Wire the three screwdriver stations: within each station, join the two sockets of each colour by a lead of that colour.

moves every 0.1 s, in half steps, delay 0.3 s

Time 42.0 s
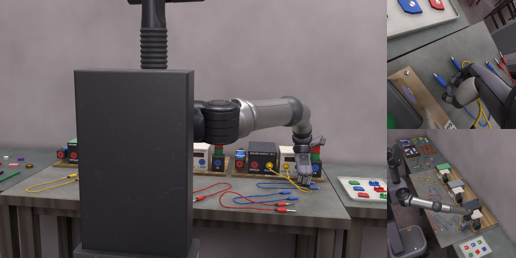C511 R606614596501592540499540408001t514528591i516547590m505536562r491534555e574540538

Rt501502499i500501501
Rt501505498i500501500m500501499r500500499
Rm500500498r500500498
Rt501506498i500499501
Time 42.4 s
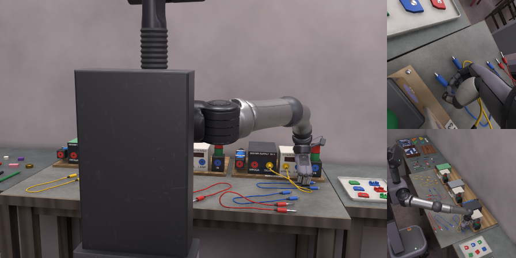C511 R606615596500592540500540408000t514528591i516542590m505536562r491534555e574540539

Ri500499501m500500498r500500498
hold
Rm500500498
hold
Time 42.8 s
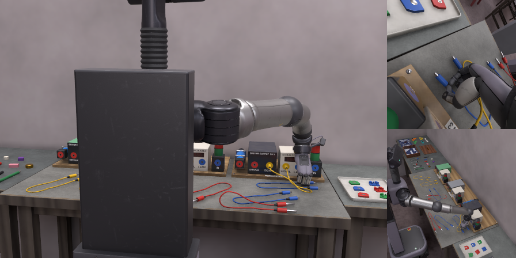C511 R606615596500592540500540408000t515529591i516543589m505536560r491534554e574540539

hold
R501502502500500500500
hold
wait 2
R498498501500500500500
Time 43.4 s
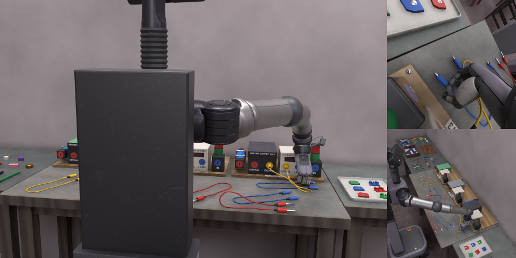C511 R606615596500592540500540408000t515529591i516543590m505536558r491534553e575540538

hold
hold
hold
hold
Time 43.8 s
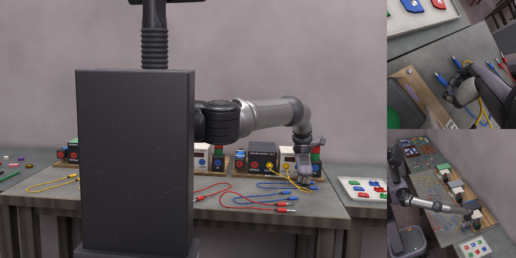C511 R606614597500592540500540408000t514530591i516543590m505536558r491534553e575539538

R497498499
hold
hold
Rt500504498i501496498r500501499
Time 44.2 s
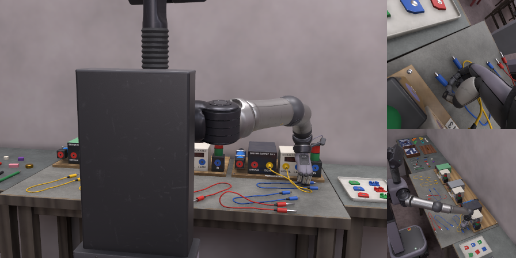C511 R606614597500592540500540408000t515530591i516544591m505536558r491534553e575539538

R500502500t500502499i500498499
R498510501t500499501i500501500r500500501
R499514503503500501500t500494501i499508501m500500502
Rt500490501i498512501r500499502
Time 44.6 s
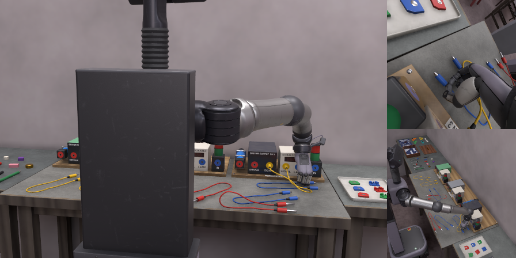C511 R606614597500592540500540408000t515532589i516543591m505536558r491534552e575539538

Rt500486502i498515501r500500502
Ri497517503m500500502
Rt500498500i497518504
Rt500502500i497518505m500500502r500500501
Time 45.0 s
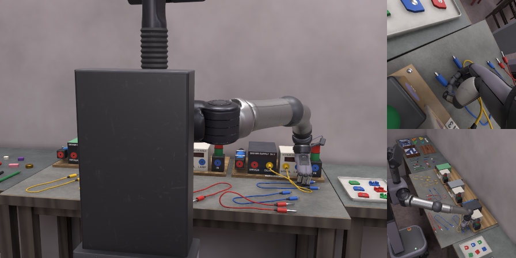C511 R606615597500591541500541409000t514528589i516544589m505536560r491534553e575540538

Rt500503500i497518505
R498514496500500500500i497518505
Ri497517505
Ri497517505
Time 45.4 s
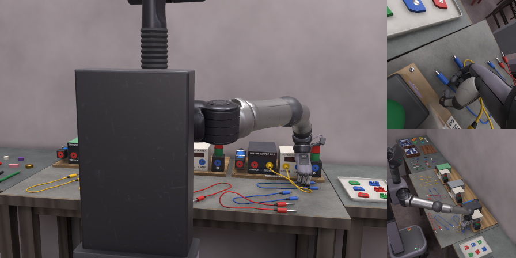C511 R606614598500591541500541409010t514521590i515551588m505536562r491534555e574540539

R499516494i497517505
hold
Ri497517504
Ri497517504
